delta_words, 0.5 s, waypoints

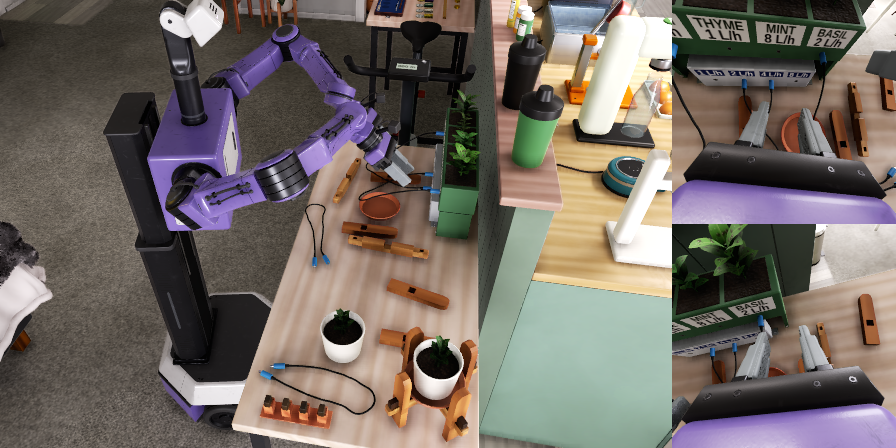R 177 886 1150, 71 68 -18, -25 0 -97, 42. L 144 920 1311, 67 69 -27, -37 0 -93, 42. Base. Camera 1086, -1 68 73, 100 1 0

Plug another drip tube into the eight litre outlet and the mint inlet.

R left 122 up 82 near 135 cw 14 L left 117 down 10 near 174 cw 28
